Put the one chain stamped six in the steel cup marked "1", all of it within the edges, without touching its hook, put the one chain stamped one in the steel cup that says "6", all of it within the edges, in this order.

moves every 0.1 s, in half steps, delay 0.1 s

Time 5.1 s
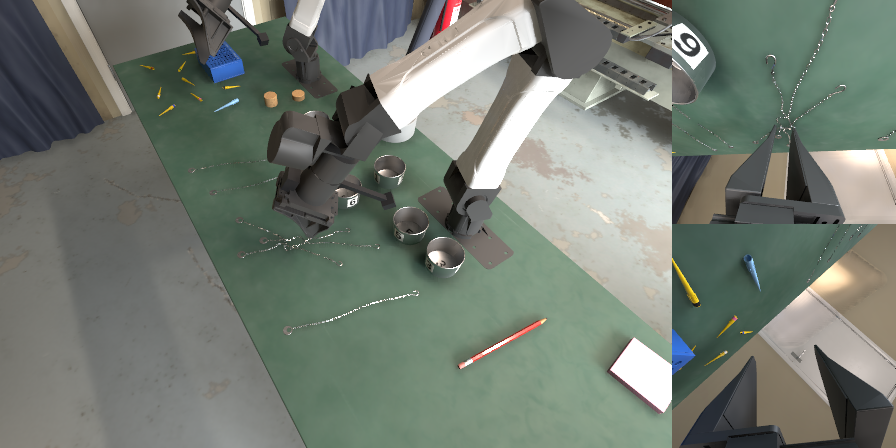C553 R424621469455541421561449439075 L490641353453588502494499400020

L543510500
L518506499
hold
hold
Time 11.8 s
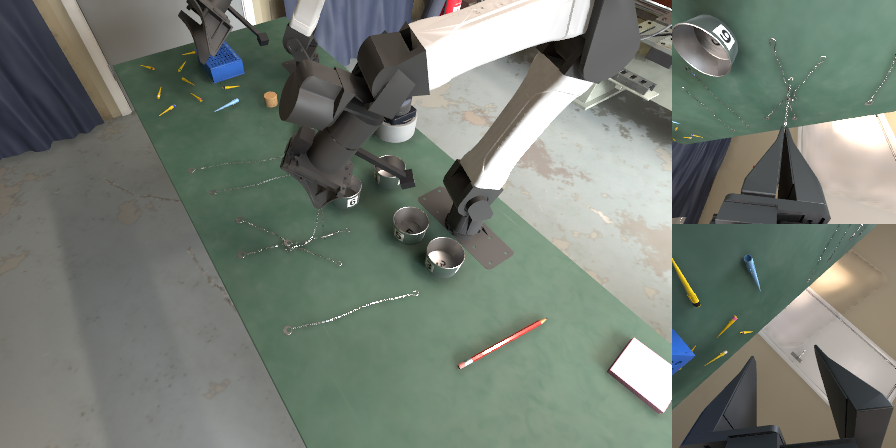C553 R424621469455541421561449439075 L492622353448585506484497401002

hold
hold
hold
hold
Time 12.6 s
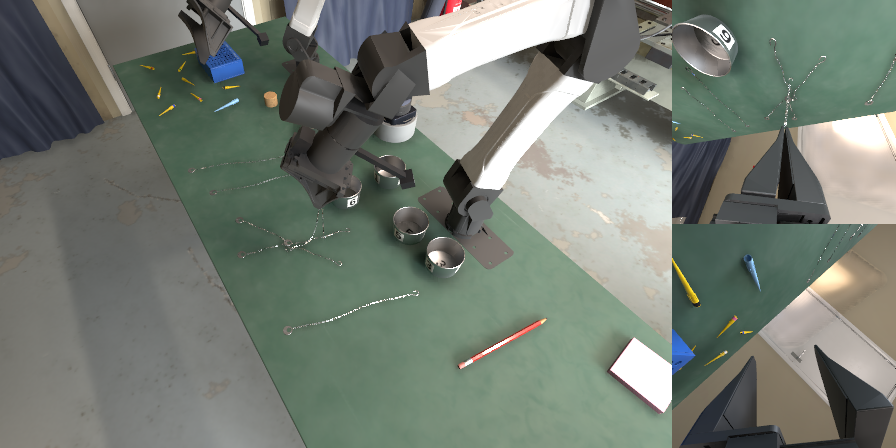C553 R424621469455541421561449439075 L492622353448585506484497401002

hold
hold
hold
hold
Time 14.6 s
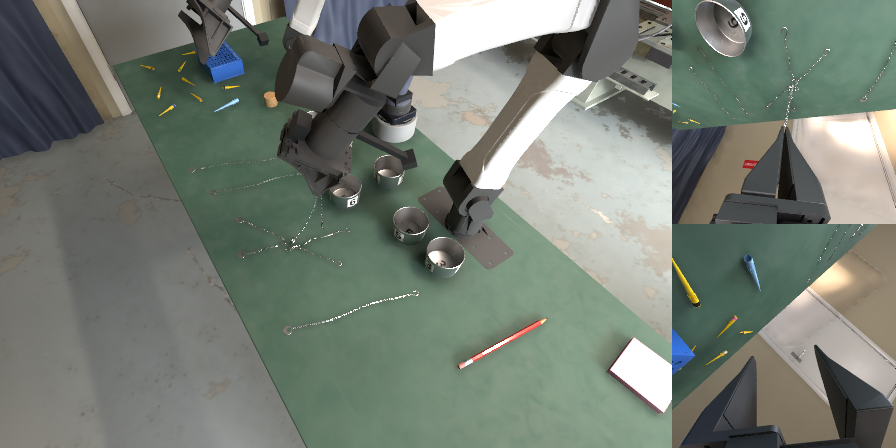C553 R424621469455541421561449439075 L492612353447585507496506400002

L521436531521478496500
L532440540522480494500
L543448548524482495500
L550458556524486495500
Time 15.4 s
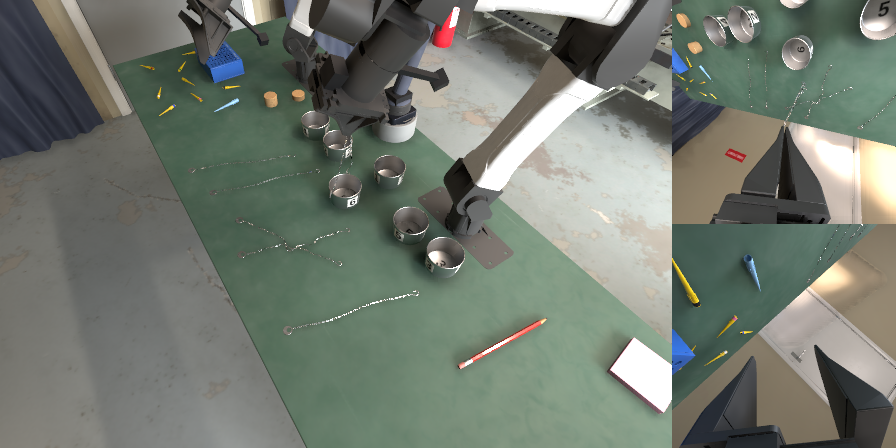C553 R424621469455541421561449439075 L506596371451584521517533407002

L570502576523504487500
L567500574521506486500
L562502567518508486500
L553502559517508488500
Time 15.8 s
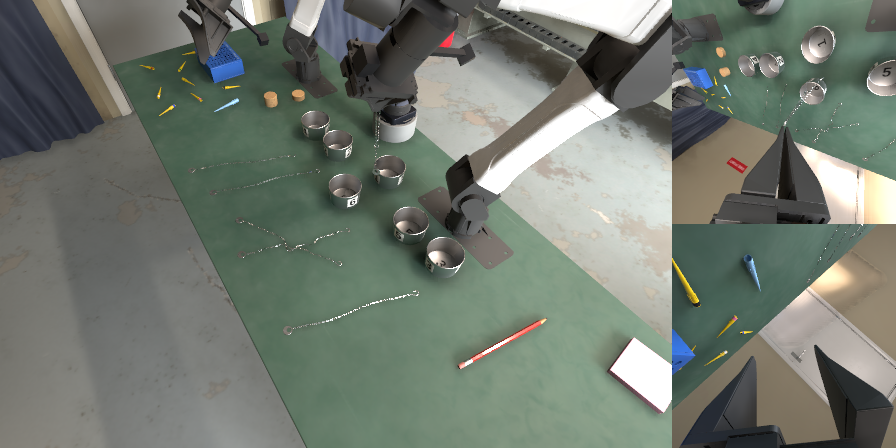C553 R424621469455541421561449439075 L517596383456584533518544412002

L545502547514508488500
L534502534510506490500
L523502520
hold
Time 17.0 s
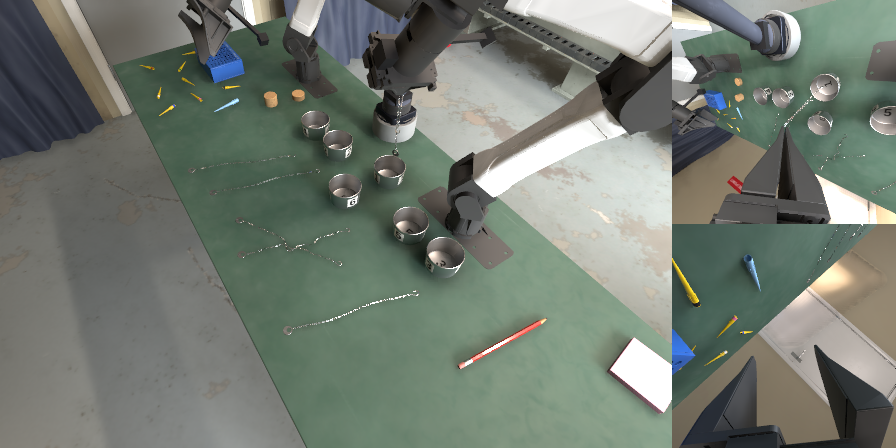C553 R424621469455541421561449439075 L526596394465583543517551416002

hold
hold
hold
hold
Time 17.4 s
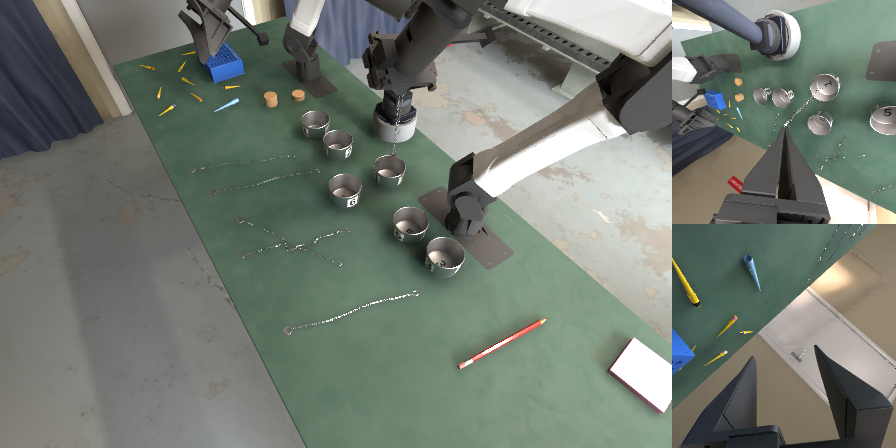C553 R424621469455541421561449439075 L526596394465583543517551416002

hold
hold
hold
hold
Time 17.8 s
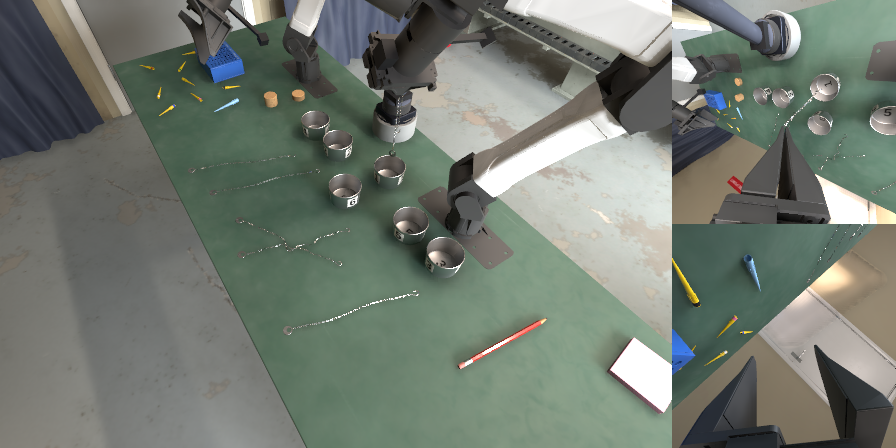C553 R424621469455541421561449439075 L526596394465583543517551416002

hold
hold
hold
hold
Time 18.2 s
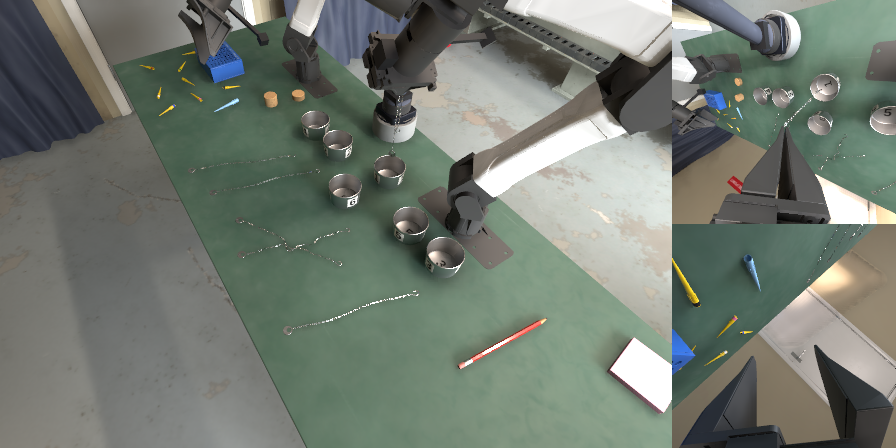C553 R424621469455541421561449439075 L526596394465583543517551416002

hold
hold
hold
hold
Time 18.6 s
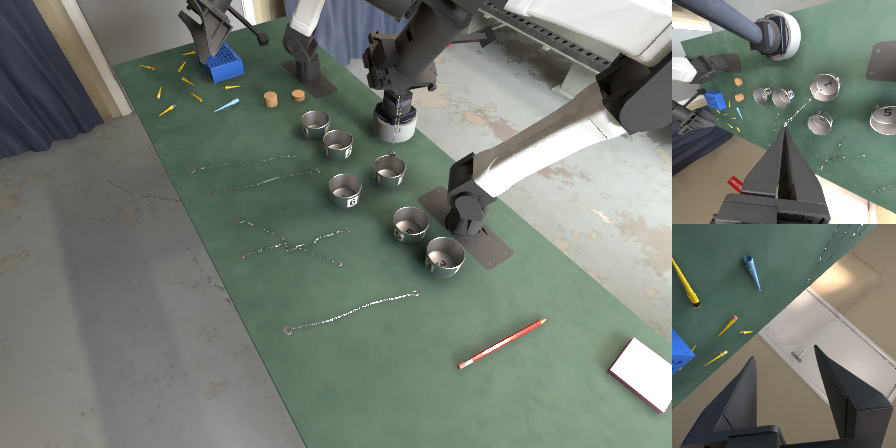C553 R424621469455541421561449439075 L526596394465583543517551416002

hold
hold
hold
hold
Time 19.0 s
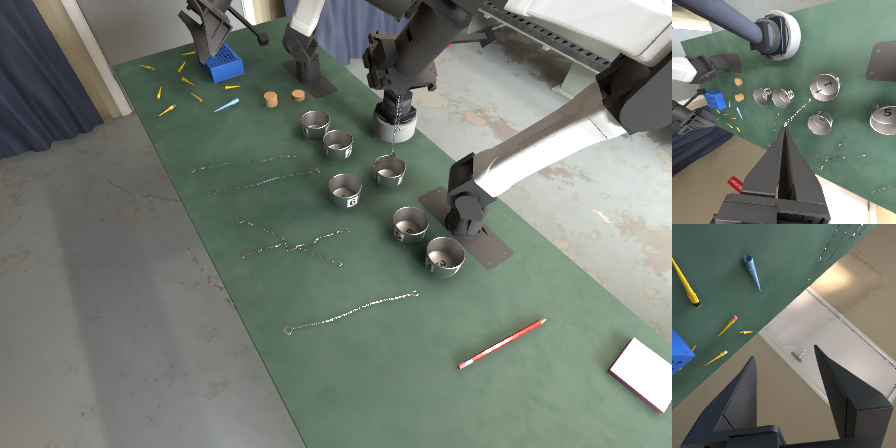C553 R424621469455541421561449439075 L526596394465583543517551416002

hold
L500510500
L500522500
L501538498
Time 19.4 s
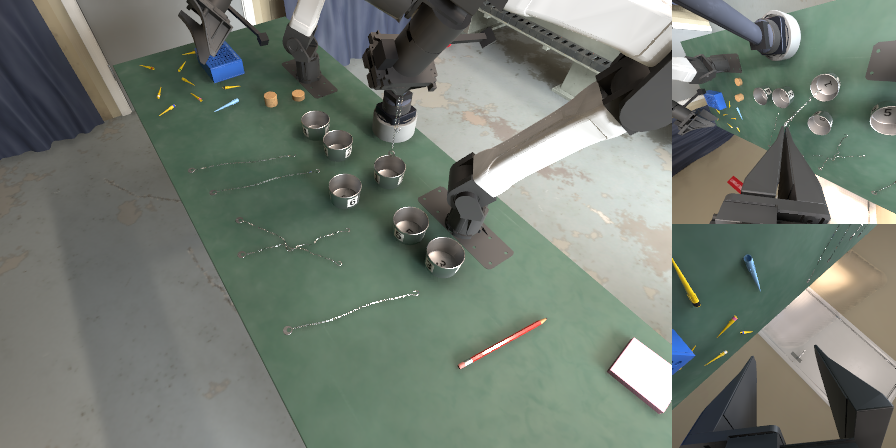C553 R424621469455541421561449439075 L526597394465583543517551416002

L500552497502502501500
L500562497
L501568498
L500570500
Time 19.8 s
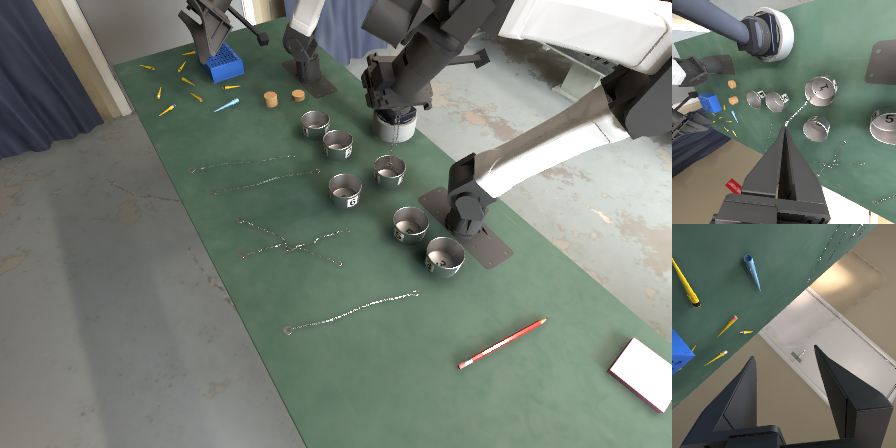C553 R424621469455541421561449439075 L526605393466583544516551416002

L499572502
L499574502
L497576500498500499500
L497574500
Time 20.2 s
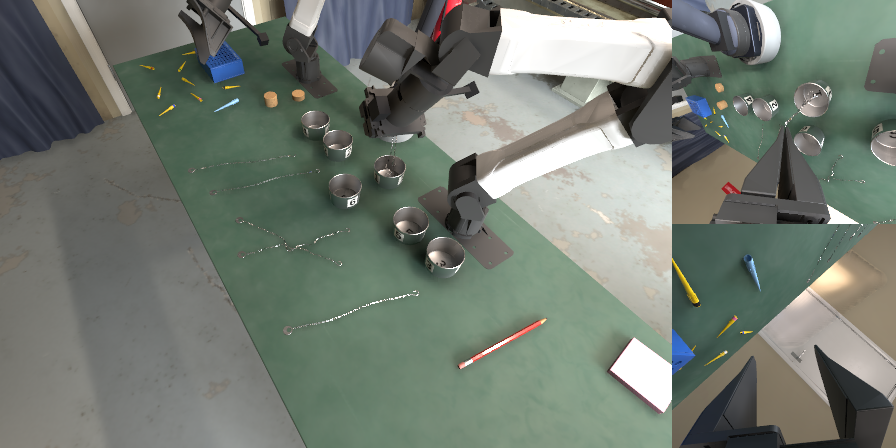C553 R424621469455541421561449439075 L526621393466583544516551416002

L497572500498500499500
L499568502
L500562500
L501550498
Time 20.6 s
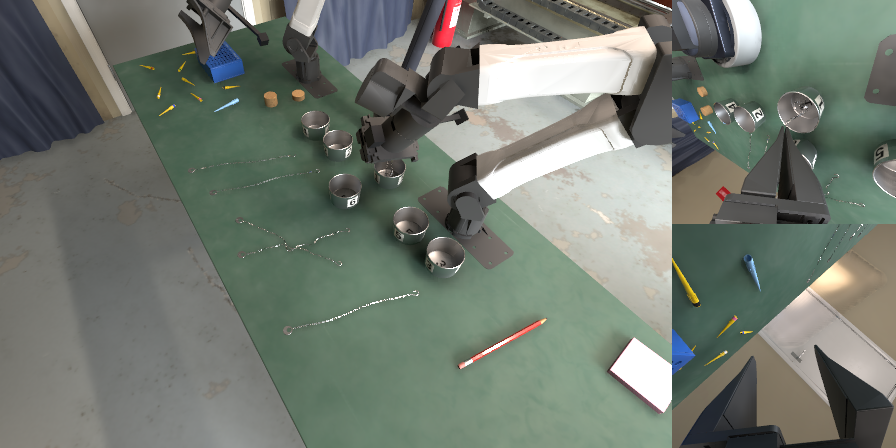C553 R424621469455541421561449439075 L525633394466584543517550415002

L501536498
L500520500
hold
hold
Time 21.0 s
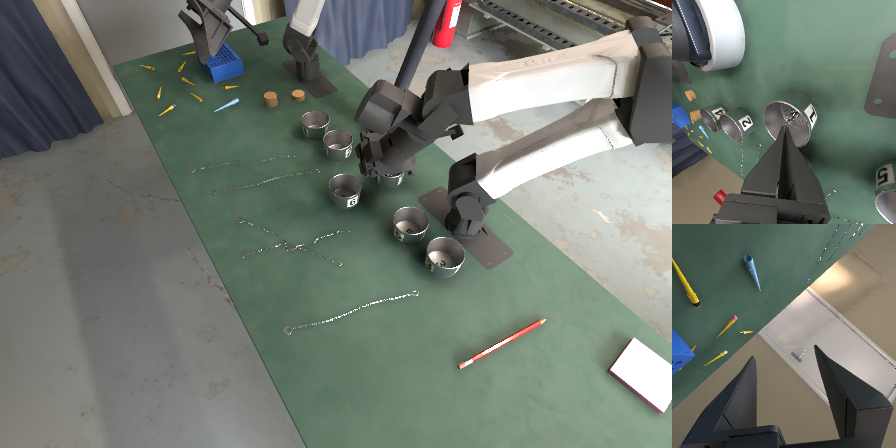C553 R424621469455541421561449439075 L525639393466584543517550415002

hold
hold
hold
hold
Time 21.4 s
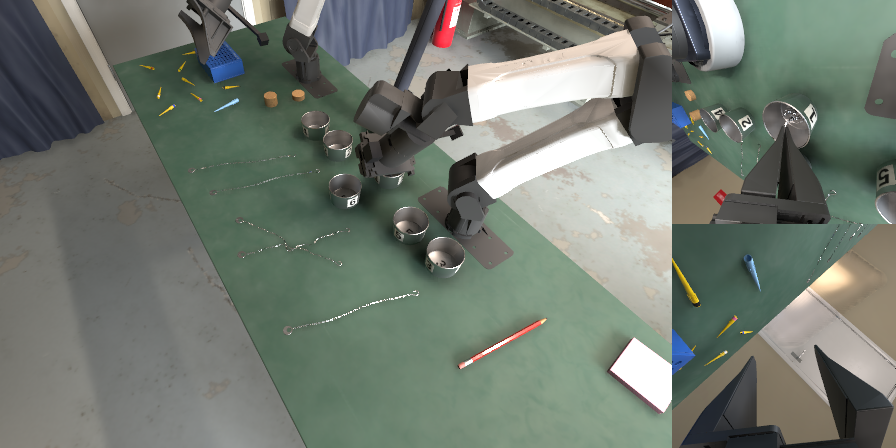C553 R424621469455541421561449439075 L525639393466584543517550415002

hold
hold
hold
hold
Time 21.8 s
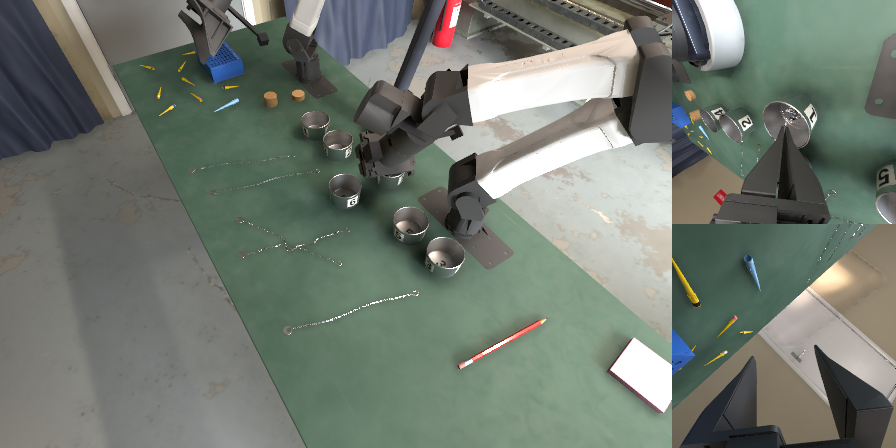C553 R424621469455541421561449439075 L525639393466584543517550415002

hold
hold
hold
hold
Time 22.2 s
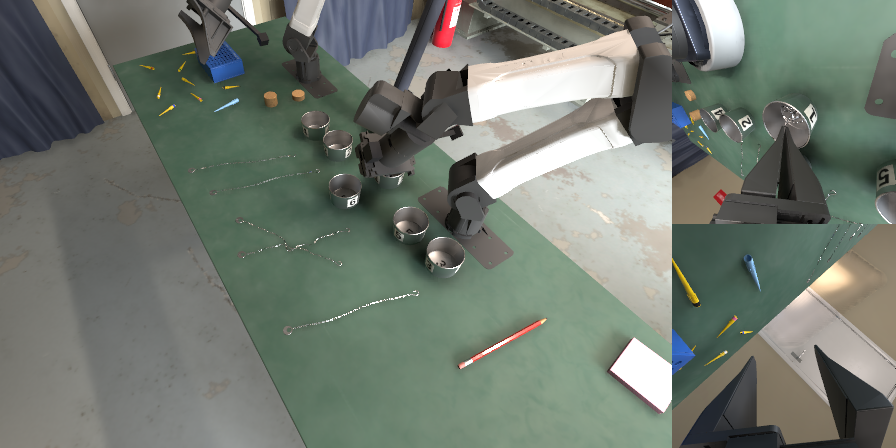C553 R424621469455541421561449439075 L525639393466584543517550415002

L503504500500500500513
hold
L500502500500500500500
L497486498
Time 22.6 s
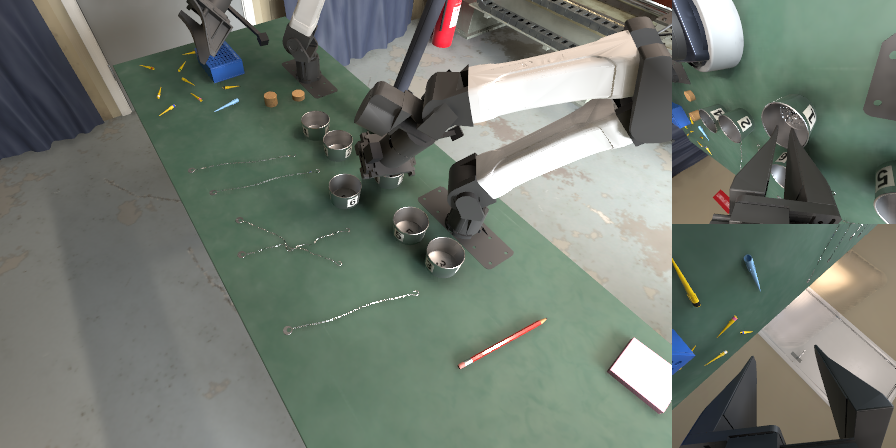C553 R424621469455541421561449439075 L526639394466584543516550415015

L496466495499500502505
L482450481495502506500
L462446464489506514500
L439456438481512521500
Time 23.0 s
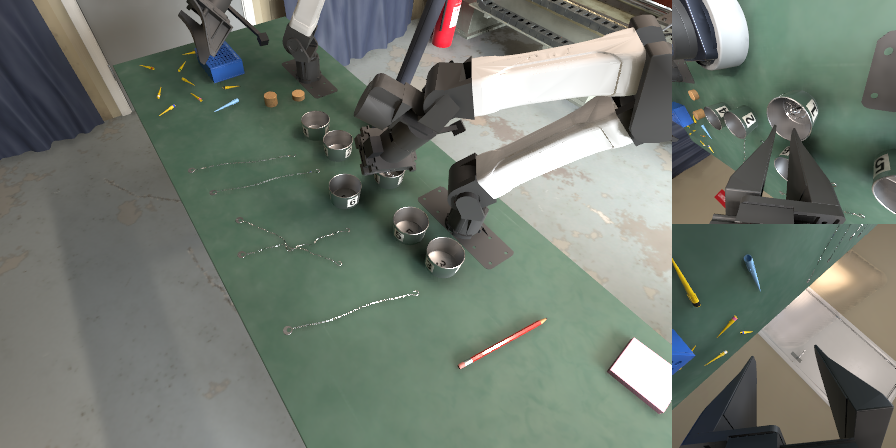C553 R424621469455541421561449439075 L525635392466584542516549414020

L422472418475520526500
L410484403470526530500
L408488399468534528500
L405484397465542529500
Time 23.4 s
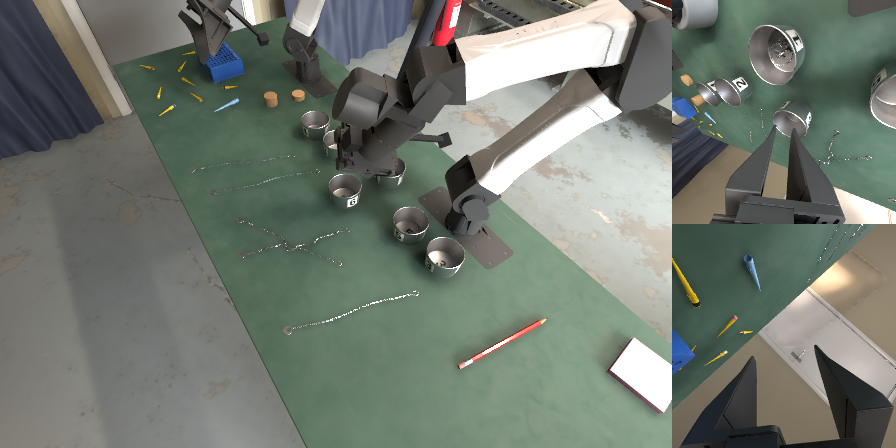C553 R424621469455541421561449439075 L510629376456584532495534406020

L403482393464546528500
L411492399463546525500
L421506409467542520500
L443534433476532515500
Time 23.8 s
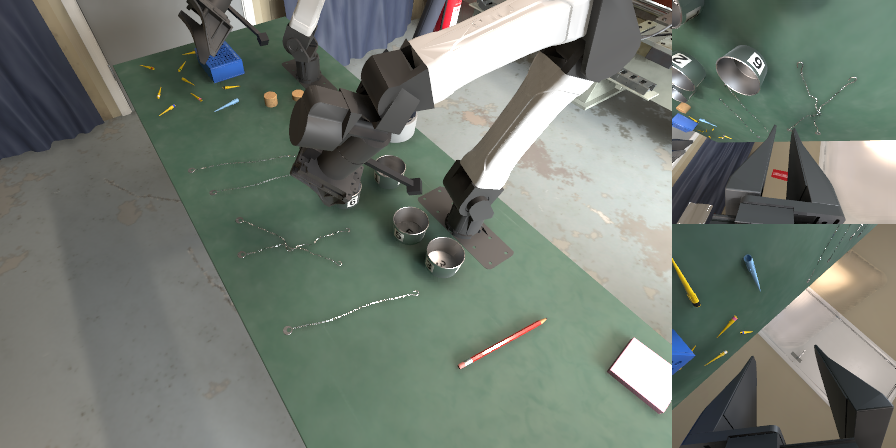C553 R424621469455541421561449439075 L493627356450583526463508407020

L463560459485520509500
L481570483494510505500
L492568497
L497548500
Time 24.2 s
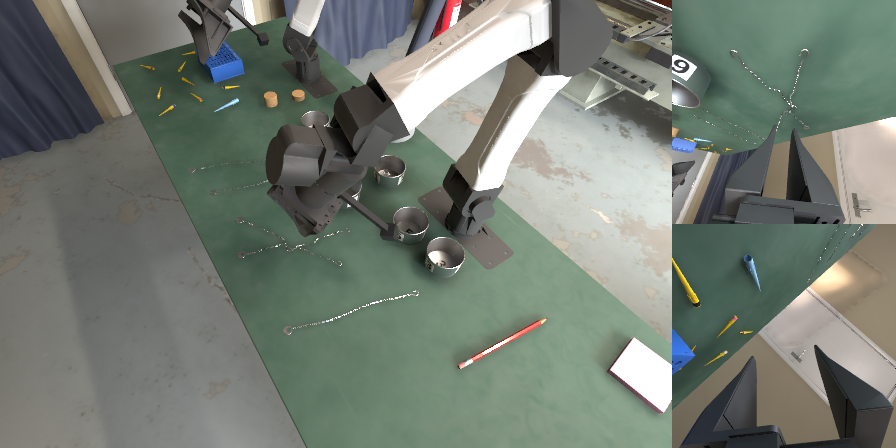C553 R424621469455541421561449439075 L486637349449582525452497412020

L501526498
hold
hold
L506518495501504498500
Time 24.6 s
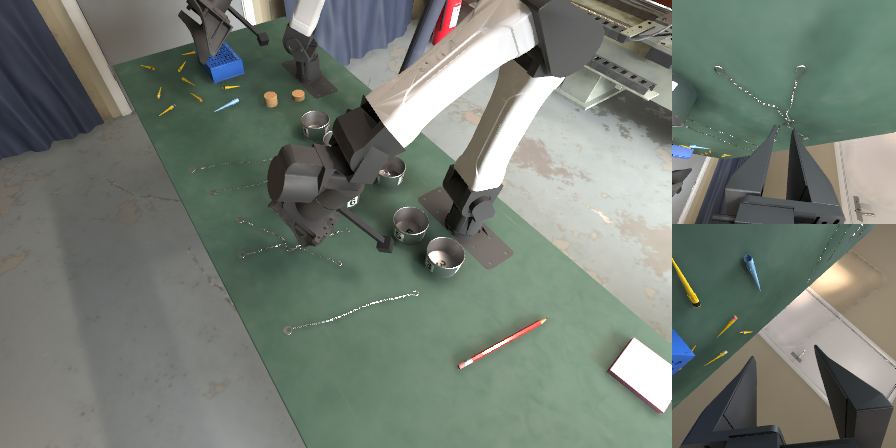C553 R424621469455541421561449439075 L486641349449582525452497412020

L510530490501506498500
L511534489
L510528490500504500500
L505522494
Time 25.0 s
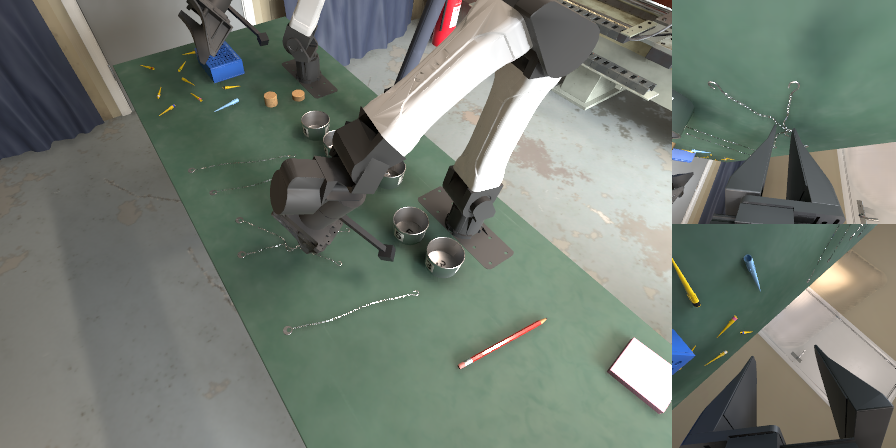C553 R424621469455541421561449439075 L487646347450583526450497414020

L502520497500502500496
L502520501
L500520500500500500496
L501522498
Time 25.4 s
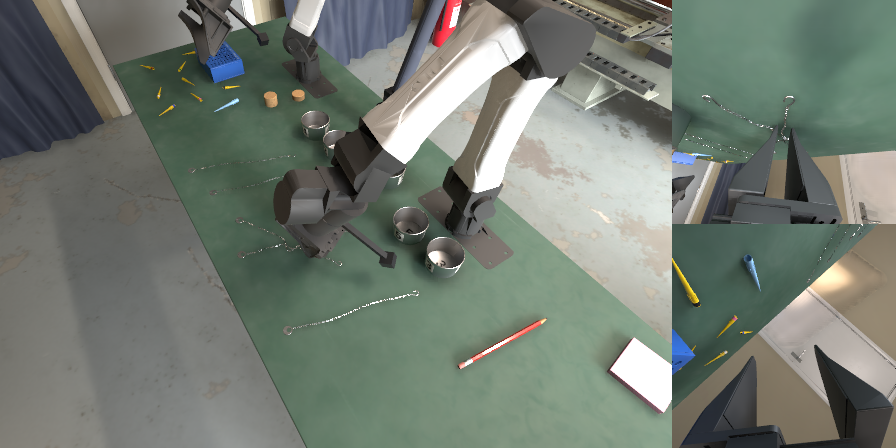C553 R424621469455541421561449439075 L488648347450582527449497414017

L502524497500500500496
hold
L503522500
L503520500
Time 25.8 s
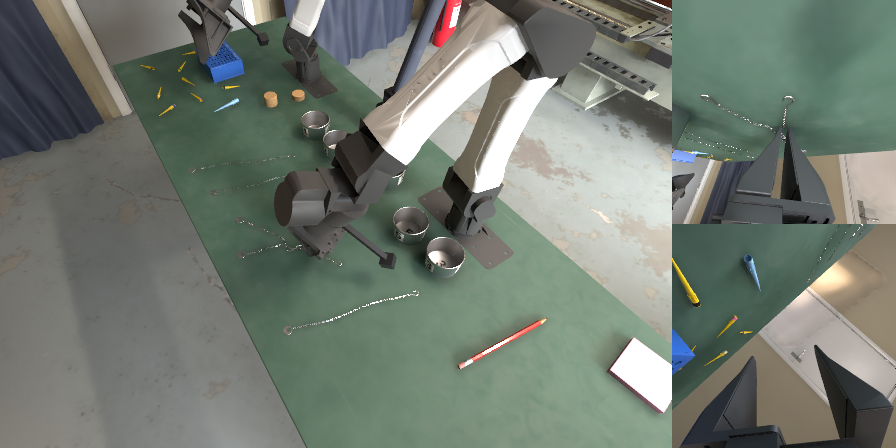C553 R424621469455541421561449439075 L487648347449582528449498414008

L503518500
hold
L503518500498502499503
L503518500498502499503
L503518500498502499497
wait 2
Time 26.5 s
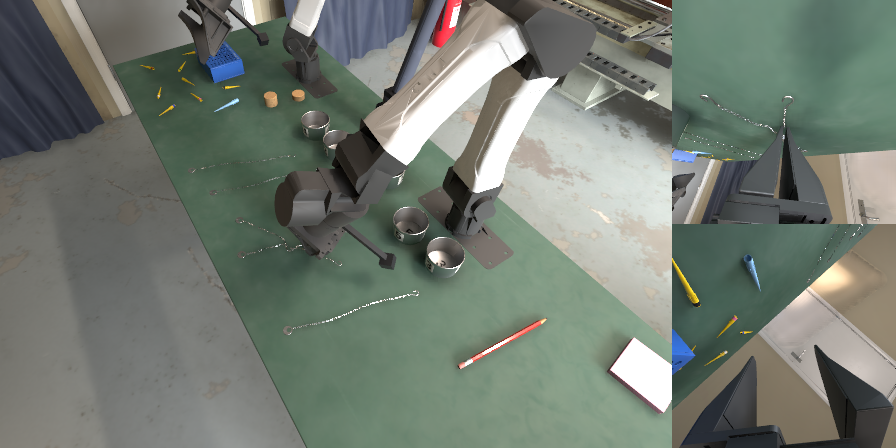C553 R424621469455541421561449439075 L487648347449581528449497414003

L503518500
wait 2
L504506498495502496500
L503492500494504498500
L501474498491506498497
L498452499487508500500
L493434500485510503506
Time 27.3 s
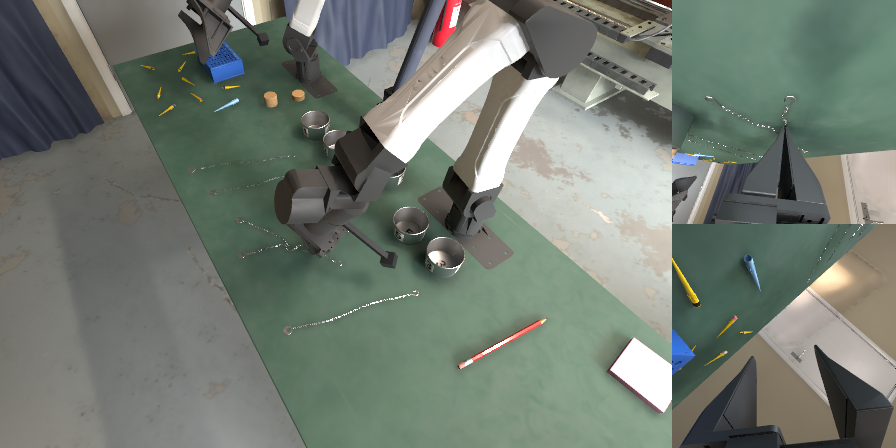C553 R424621469455541421561449439075 L488646347452583527447496416000

L493428502485512503500
L496428502483512502500
L497426500482514501500
L497426500482514501500
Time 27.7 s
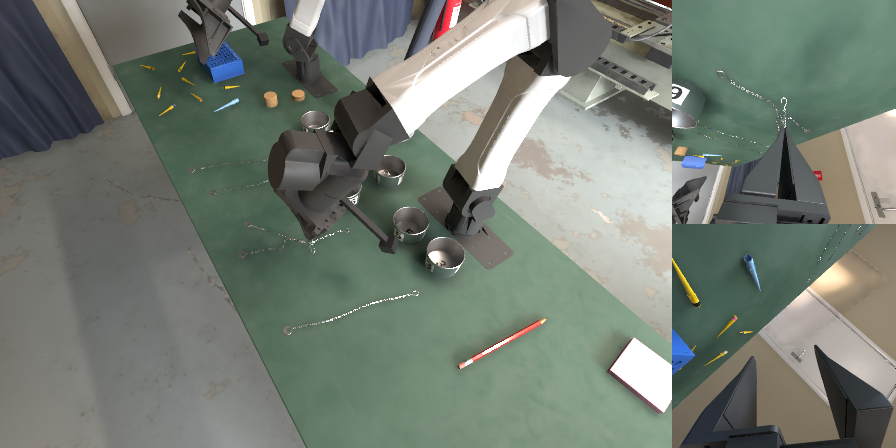C553 R424621469455541421561449439075 L487633348452585521441487421002

L497426500482514501500
L496430502480514503500
L497436500480514503500
L499440502480516503500
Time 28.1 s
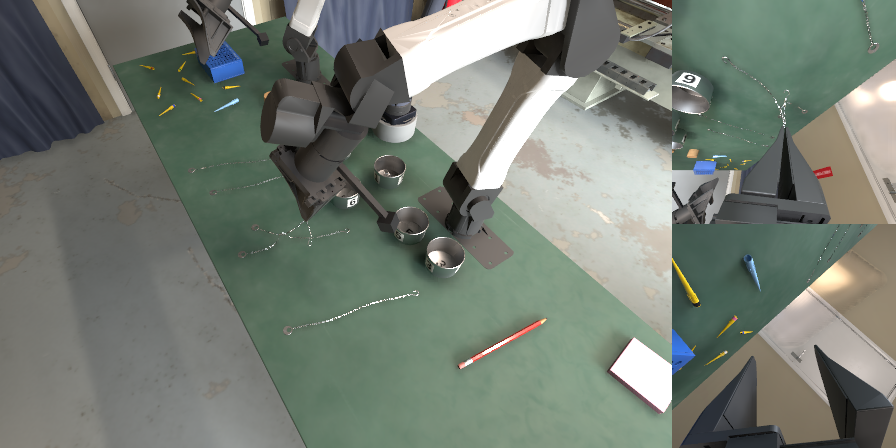C553 R424621469455541421561449439075 L487620348453587515434477428002

L502444501480516503500
L500444503480516503500
L499444502480514503500
L499448502480514503500
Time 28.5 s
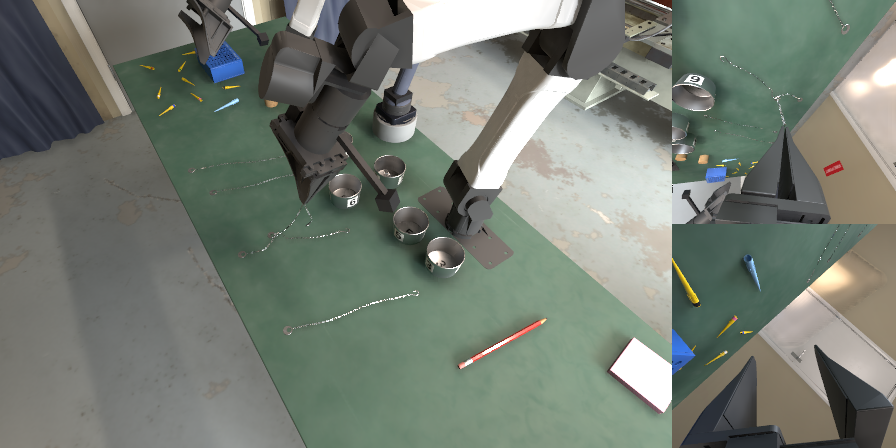C553 R424621469455541421561449439075 L487610348454588509427469439002

L500452500482514504500
L502462501486510502500
L499472502489508501500
L499482502
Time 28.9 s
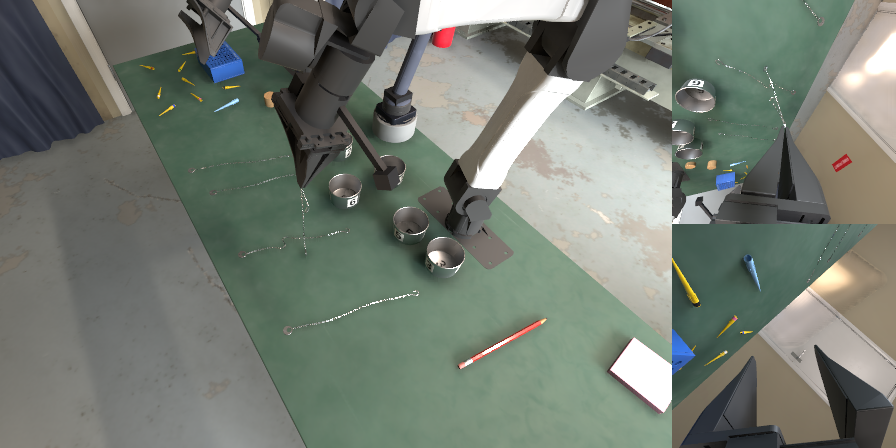C553 R424621469455541421561449439075 L487603348454589503424462448002

hold
hold
hold
hold
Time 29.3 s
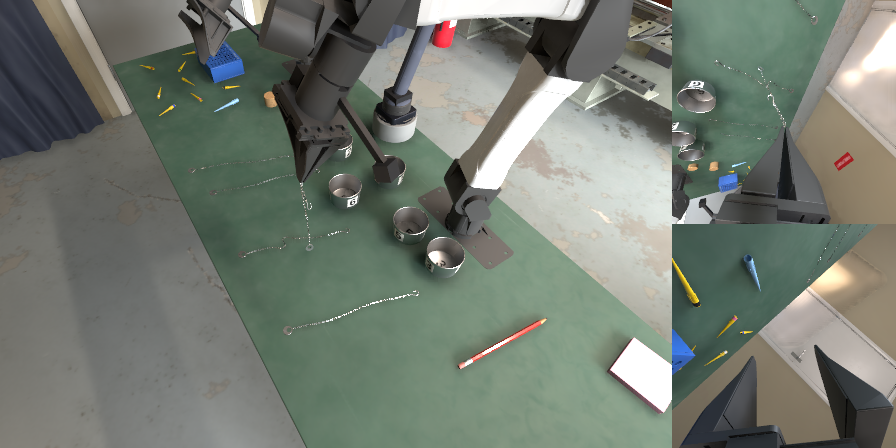C553 R424621469455541421561449439075 L487601348454589503423461449002

hold
hold
hold
hold
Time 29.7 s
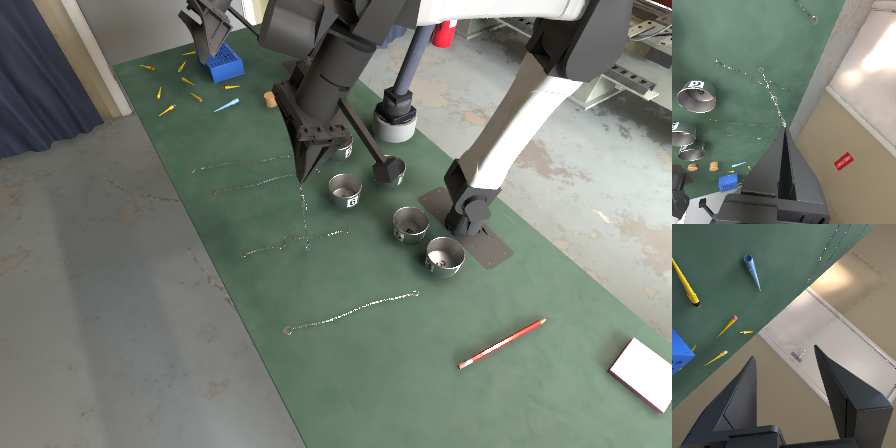C553 R424621469455541421561449439075 L487601348454589503423461449002

hold
hold
hold
hold
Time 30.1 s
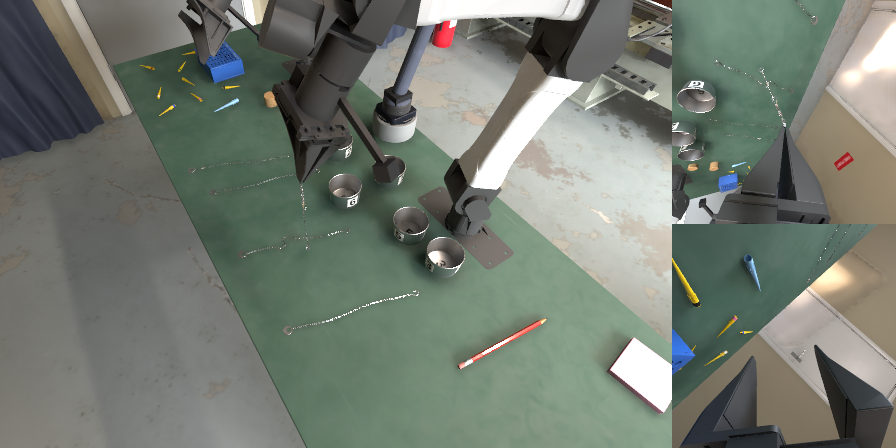C553 R424621469455541421561449439075 L487601348454589503423461449002

hold
hold
hold
hold
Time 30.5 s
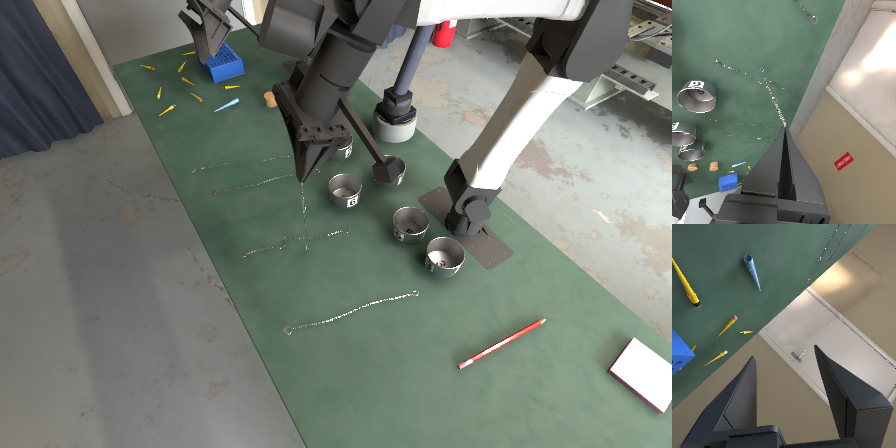C553 R424621469455541421561449439075 L487601348454589503423461449002

hold
hold
hold
hold
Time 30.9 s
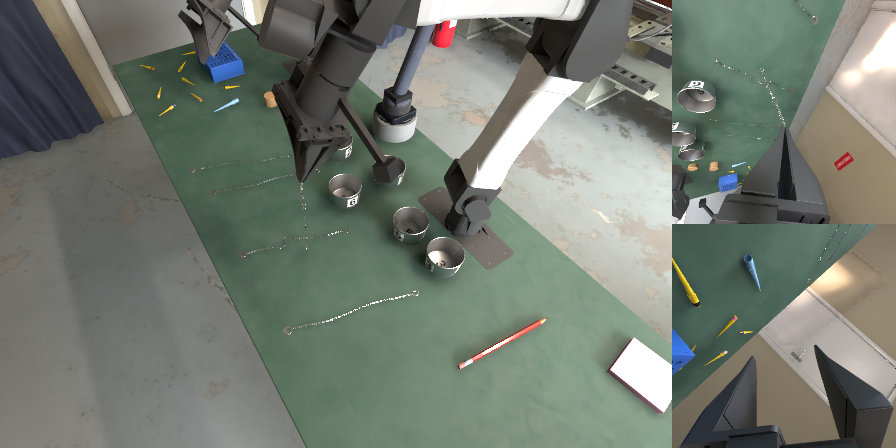C553 R424621469455541421561449439075 L487601348454589503423461449002

hold
hold
hold
hold
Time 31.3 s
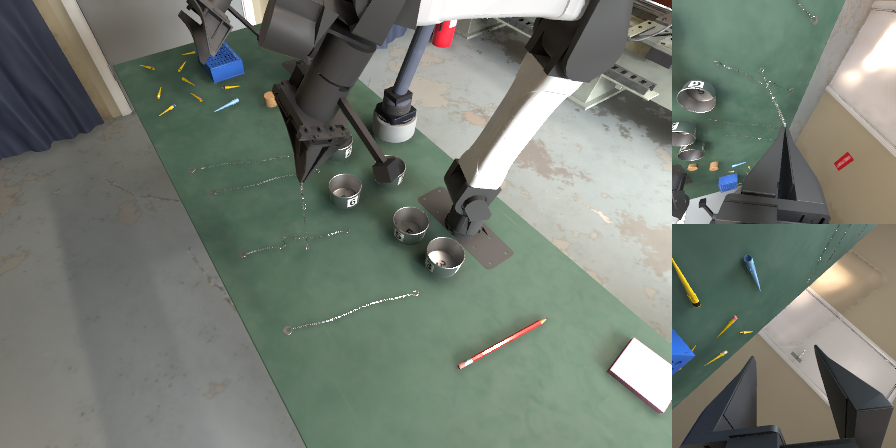C553 R424621469455541421561449439075 L487601348454589503423461449002

hold
hold
hold
hold
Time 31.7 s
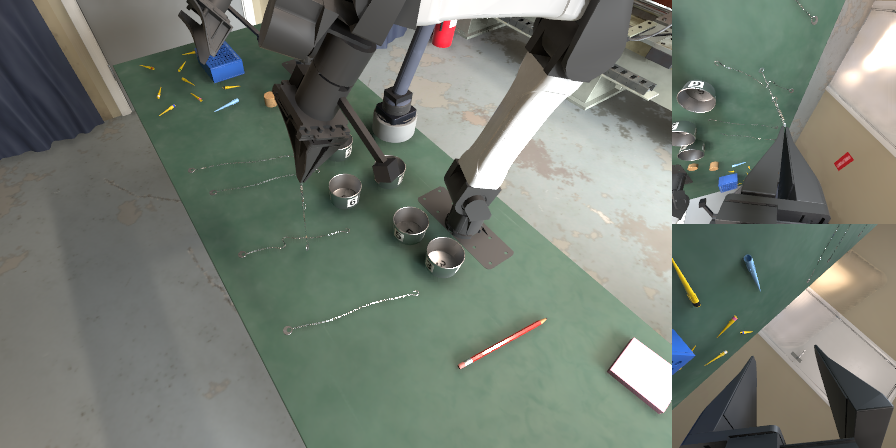C553 R424621469455541421561449439075 L487601348454589503423461449002

hold
hold
hold
hold
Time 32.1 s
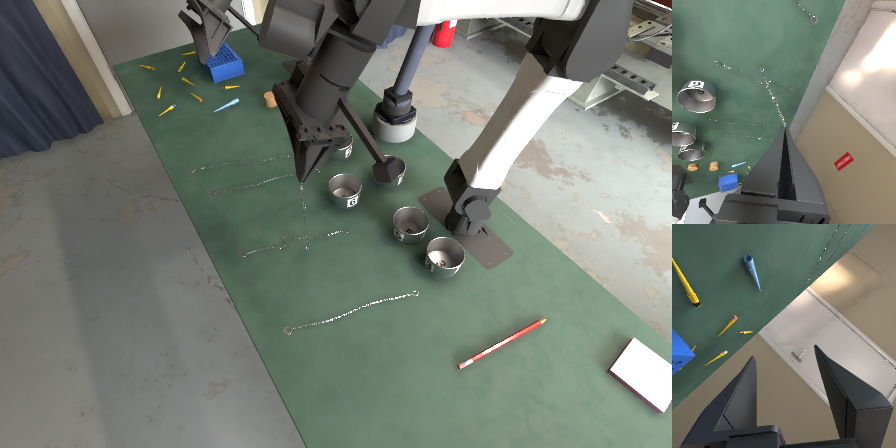C553 R424621469455541421561449439075 L487601348454589503423461449002

hold
hold
hold
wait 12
L504490508496506502500
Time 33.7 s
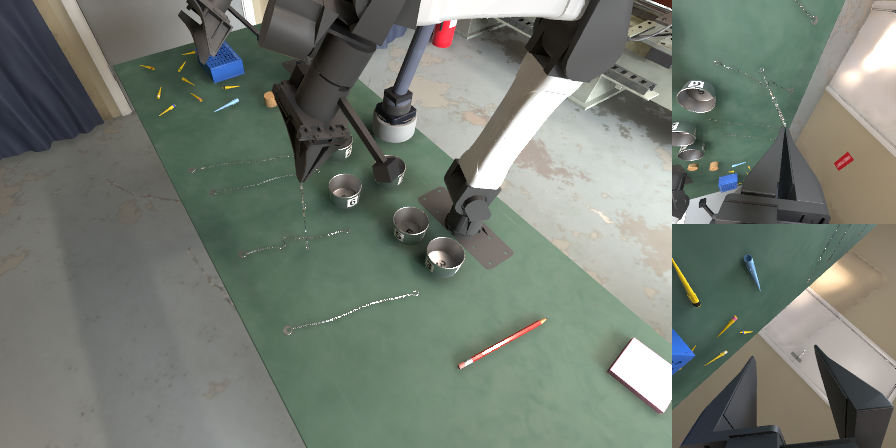C553 R424621469455541421561449439075 L487601348454589503423461449002

L509482517492512501500
L515472529488520503500
L519466537485526503500
L525460547481534505500
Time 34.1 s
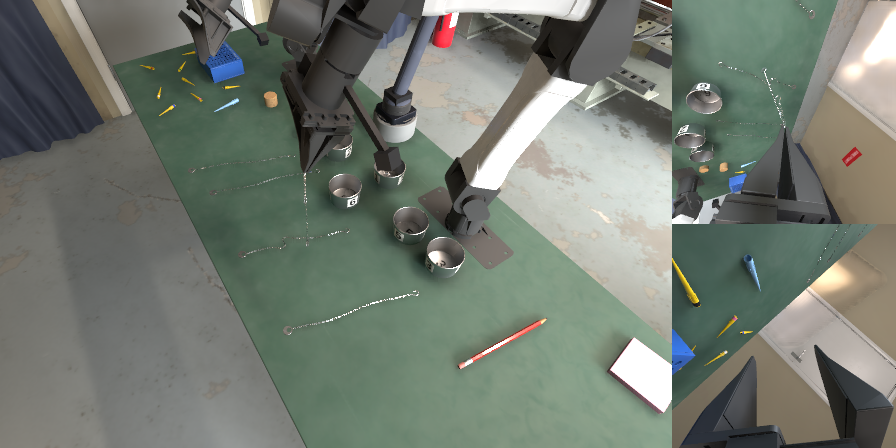C553 R424621469455541421561449439075 L488598352453588502419458459002

L530458553478540506500
L534462561477544507500
L536470565478548509500
L538476569478552509500
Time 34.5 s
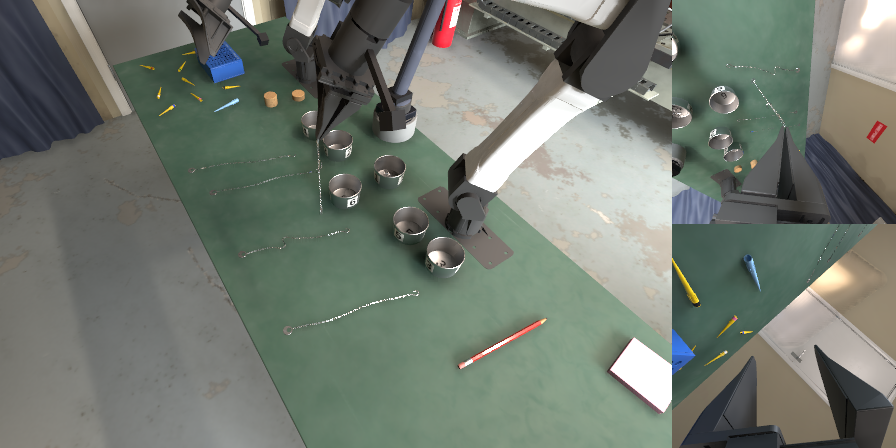C553 R424621469455541421561449439075 L494591365450586504414450492002

L539484568478552509500
L537492561478548509500
L531498554481542508500
L527500544487534507500
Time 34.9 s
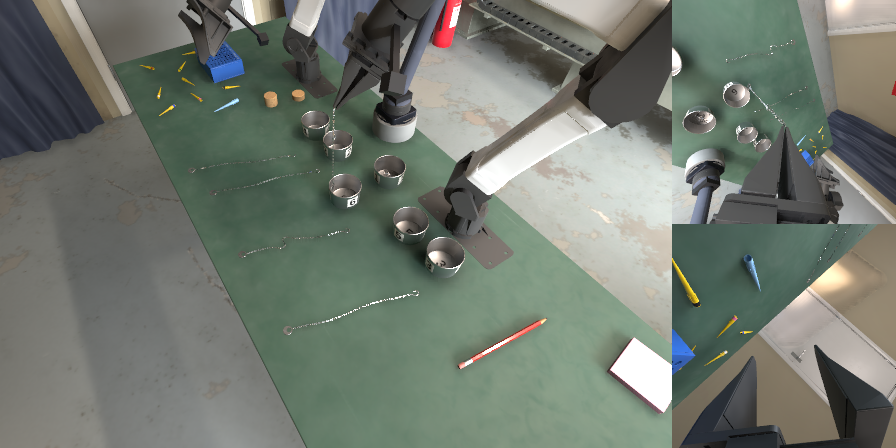C553 R424621469455541421561449439075 L501588377447584509420446525002

L521502531491526505500
L515502517
L505502506496506502500
L502500501497502500500
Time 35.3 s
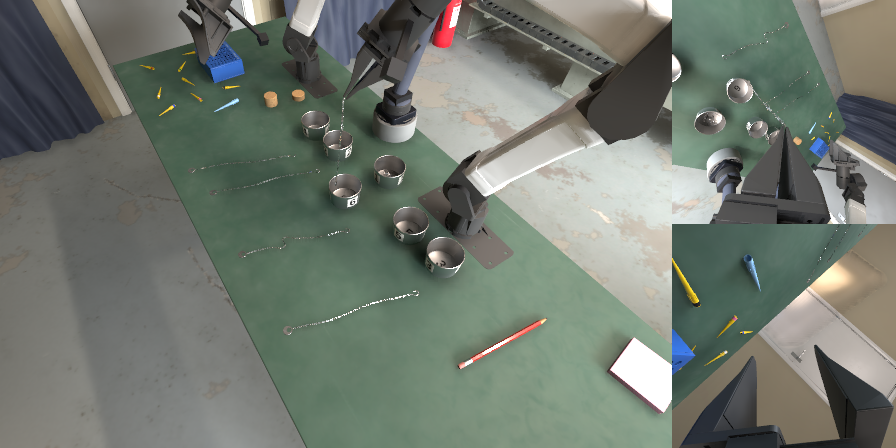C553 R424621469455541421561449439075 L504588382446583512424445536002

hold
hold
hold
hold
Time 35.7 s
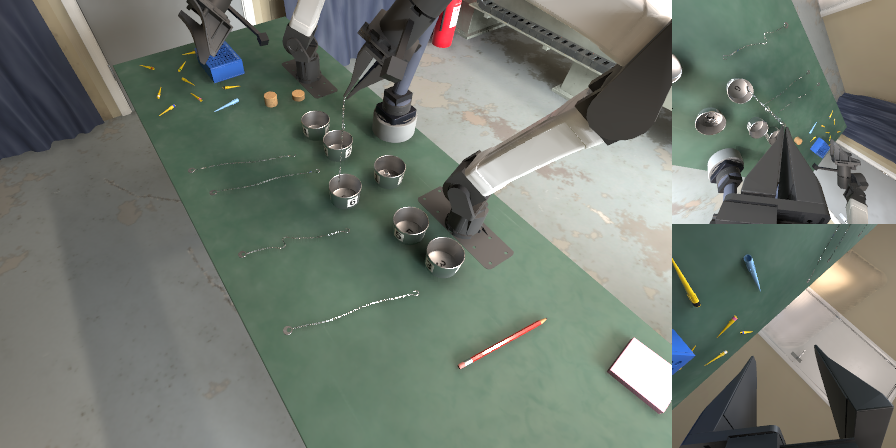C553 R424621469455541421561449439075 L504589382446583512424446536002

hold
hold
hold
hold
